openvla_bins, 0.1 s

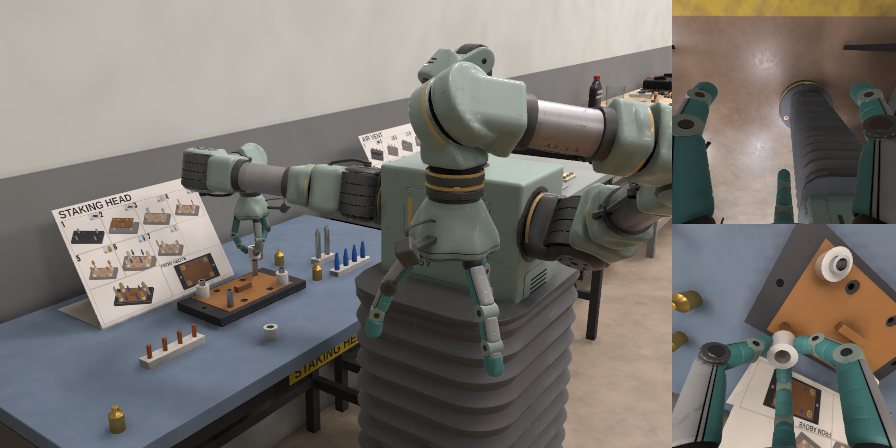R -218 66 1815, 2 95 30, -59 25 -77, 24, tips 0 -21 145, 17 10 145, -17 10 145. L 124 114 745, 2 95 30, -99 -2 14, 142, tips 0 82 147, 71 -41 147, -71 -41 147. Base. Camera 698, -2 -95 -30

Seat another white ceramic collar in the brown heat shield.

128 129 127 130 129 126 16 128 128 128 128 128 128 128 128 128 128 128 128 128 128 128 255 128 128 128 128 128 128 128 128 128 128 128 128
